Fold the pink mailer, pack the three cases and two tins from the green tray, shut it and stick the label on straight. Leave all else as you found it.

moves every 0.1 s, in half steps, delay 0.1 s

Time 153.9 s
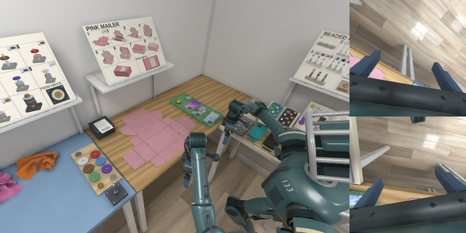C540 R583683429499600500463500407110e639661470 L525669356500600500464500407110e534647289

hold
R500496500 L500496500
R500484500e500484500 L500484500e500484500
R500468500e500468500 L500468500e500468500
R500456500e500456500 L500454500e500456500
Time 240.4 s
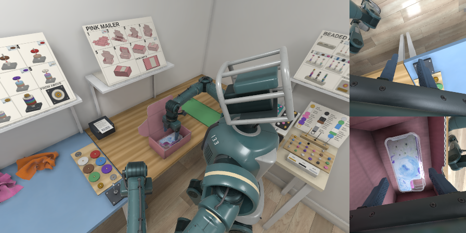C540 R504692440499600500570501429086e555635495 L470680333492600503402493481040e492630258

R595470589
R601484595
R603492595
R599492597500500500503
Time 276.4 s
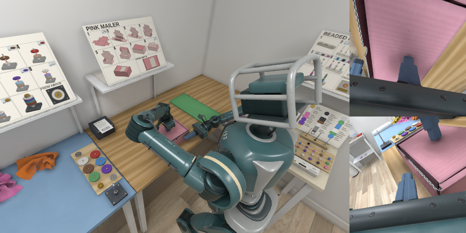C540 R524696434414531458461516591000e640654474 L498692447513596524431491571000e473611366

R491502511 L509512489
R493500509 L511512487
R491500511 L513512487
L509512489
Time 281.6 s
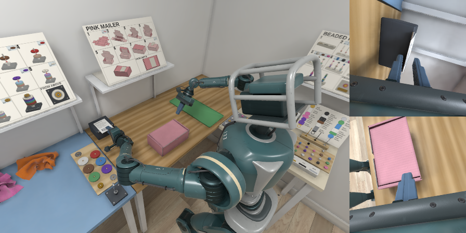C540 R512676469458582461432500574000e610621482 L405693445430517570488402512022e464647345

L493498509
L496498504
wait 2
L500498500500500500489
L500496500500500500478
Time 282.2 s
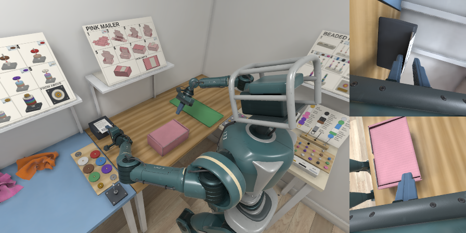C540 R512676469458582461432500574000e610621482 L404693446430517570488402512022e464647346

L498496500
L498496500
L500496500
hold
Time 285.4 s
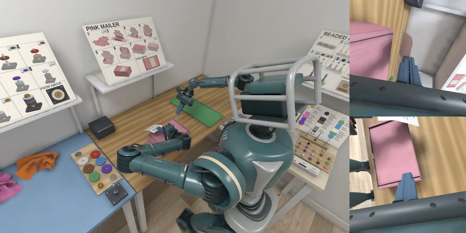C540 R512676469458582461432500574000e610621482 L483676433435530570479405522000e464636351

L603504541498502500500e559526596
L595504537
L560502524
L523500508
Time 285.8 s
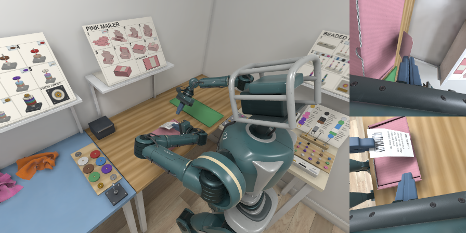C540 R512676469458582461432500574000e610621482 L507677443435531570479405523000e476641371

hold
L498500500
hold
hold
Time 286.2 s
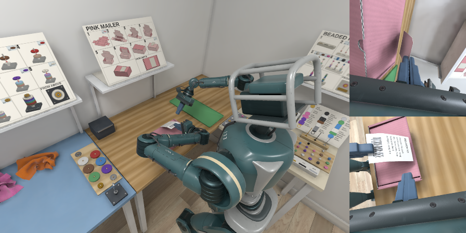C540 R512676469458582461432500574000e610621482 L508677443435531570479405523000e478642373

L498500500
hold
L498500500
hold
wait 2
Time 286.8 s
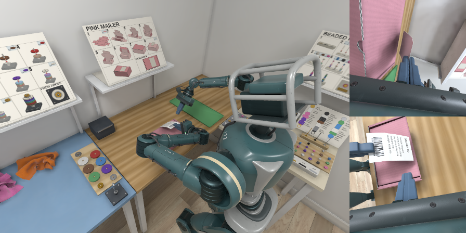C540 R512676469458582461432500574000e610621482 L507677443435530570479405523000e477642373

R483506485 L500512504500496500500
R464512469500498500500 L503524508500494500500
R455516461500496500500 L504530504502496500500
R455514463 L506530496502498502500
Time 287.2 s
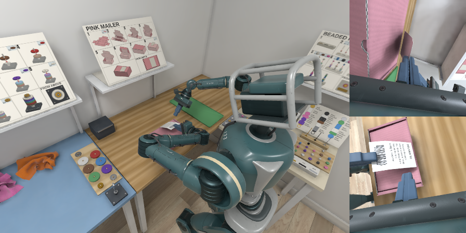C540 R507678465458582460431500573000e606622482 L508680444434530568479405522000e479644374

R457518463500498500500 L508528493502500504500
R459524463500498500500 L510530493502500504500
R463530465 L508528493504500502500
R468532470 L507528491504500502500
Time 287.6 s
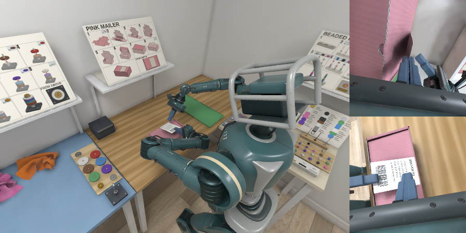C540 R498682457459582460430500572000e596624480 L509686443433527569481404520000e481648375

R481534481
R493534492 L502506498
R500532498
R500530500
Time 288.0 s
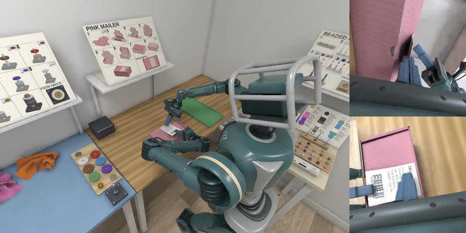C540 R495688454459582460430500572000e591627478 L510689442433526569482403518000e482651375

R500518500
hold
hold
L500494500498500498514
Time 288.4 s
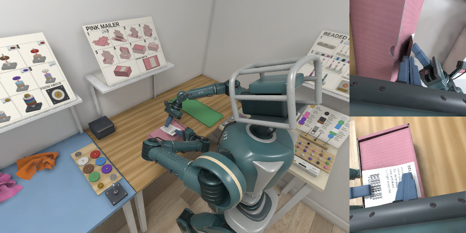C540 R494691453458581460430500572000e591629478 L510689442432526569482403518000e482651375

R500514500 L500488500498500498522e496486502
L500484500496500496500
L504484498
L509486489496500496500
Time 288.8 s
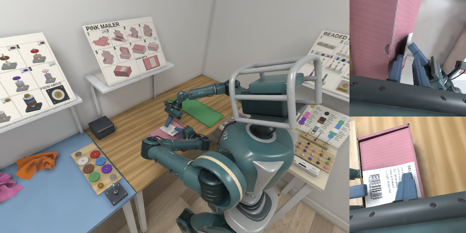C540 R494691453458581459430500572000e591629478 L510687442433529568480404520022e482649375

L515488485496500496500
L519490481496500496500
L519490481498500496500
L519490481498500496500
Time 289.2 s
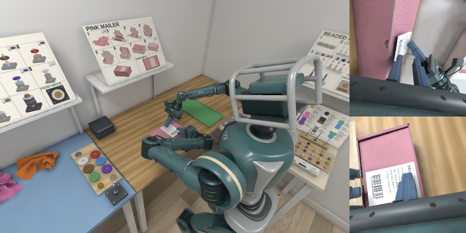C540 R494691453458581460430500572000e591629478 L513684439434531568478405523022e482649375

L517490483498500496500
L511494489498500498500
hold
hold
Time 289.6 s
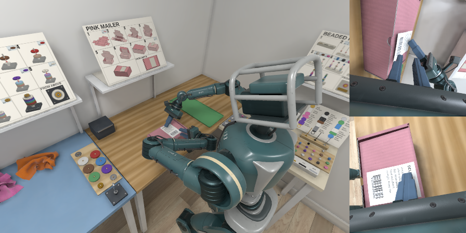C540 R494691453458581460430500572000e591629478 L517682435434534567476406524022e482649376

hold
R506500496 L488478477493498492505e481476489
R509488491 L476460452489498485515e462440479
R517482483e514478505 L451464437484496477500e440438444
R522486476e516478505 L431482435480494471512e427456407
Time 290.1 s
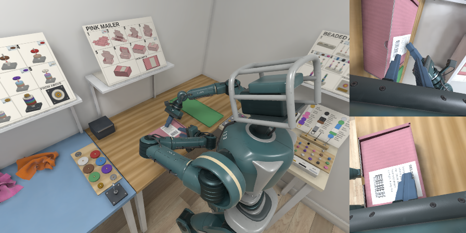C540 R495690453459582460430500572000e592628478 L514678431436540565471408528035e479644374

R526496474 L417492434476494468500e427470377
R524504476 L417492436476494468510e436468366
R517518485 L417492436476494470500
R508528493 L419492436478494470510
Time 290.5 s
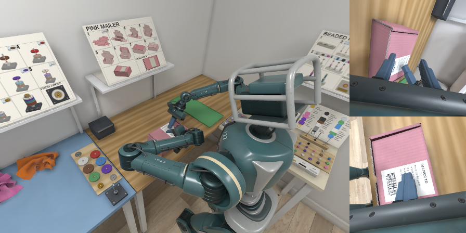C540 R500689448459582460430500572000e596625479 L498675417445563554451423540055e464636350

R502522498 L417494436478494470500
R500510498 L417494436478494470510
R504498496 L417494436476494470500
R507484491 L424494441478494472500
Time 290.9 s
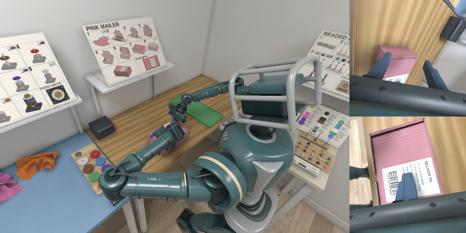C540 R501691447458581460430500572000e596626480 L481674403459582540434443549074e459630321

R515480483 L453494463487496481500
R523486478 L483498485
R526498476
R522508476
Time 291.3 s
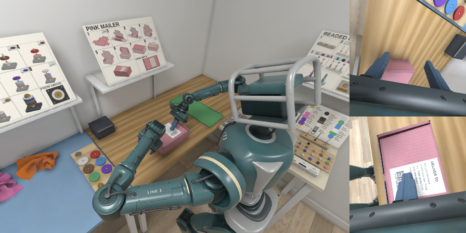C540 R504689444459582460430500572000e599624480 L471672395471591531425458552075e460629308

R515520483
R506530494
R502524500
hold
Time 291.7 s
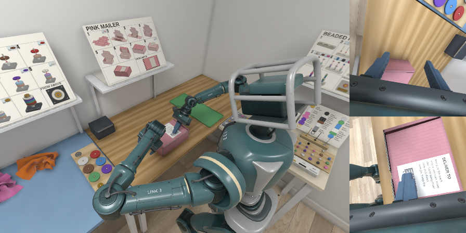C540 R507692440459582460430500572000e600624481 L471672395470590531425458552075e460629308

hold
hold
hold
R513474509502500498514
R530440522502500498521e538464505
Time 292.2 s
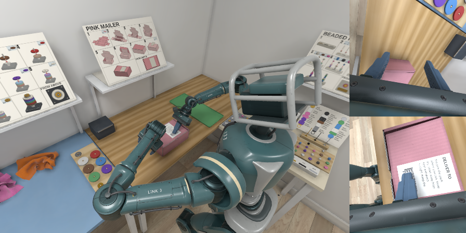C540 R507692440458581459430500572000e600624481 L471673395470590531425458552075e460629309

R547428537500500500500e563464508
R566448547500500500523e577478507
R572460553
R574462555500498500520
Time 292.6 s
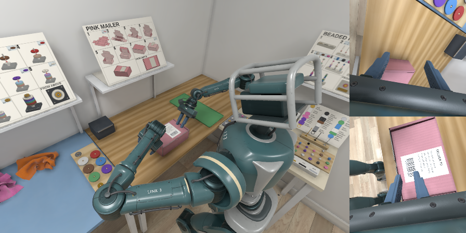C540 R517680447459582460431500572030e612618482 L471673395470590531425458552075e460628309

R574462555
R574462555500500500520
R572462555
R568466549
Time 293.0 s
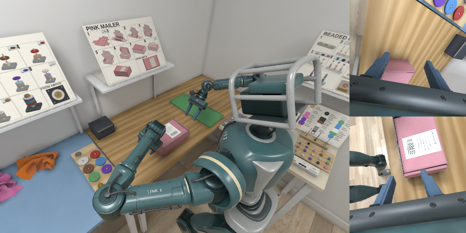C540 R533672459458582460430500572059e631619481 L471673395470590531425458552075e460628308

R544480531
hold
R500500502
hold
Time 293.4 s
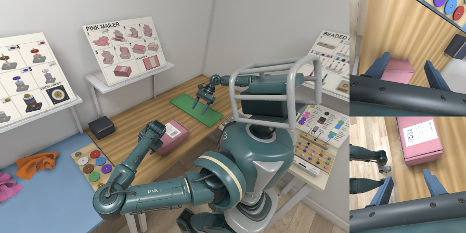C540 R542667466458582460431499572065e640619479 L471673395470590531425458552075e460628308

R500500500
hold
hold
hold
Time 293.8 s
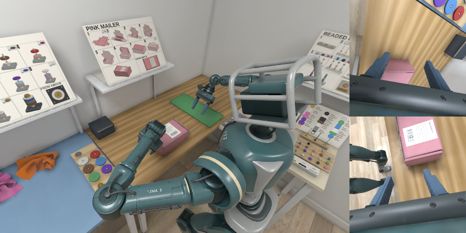C540 R542667466459582460430500572065e640619479 L471673395470590531425458552075e460628309

hold
hold
hold
hold
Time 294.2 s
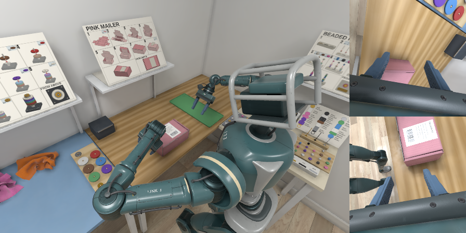C540 R542667466459582460430500572065e640619479 L471673395470590531425458552075e460628309

done
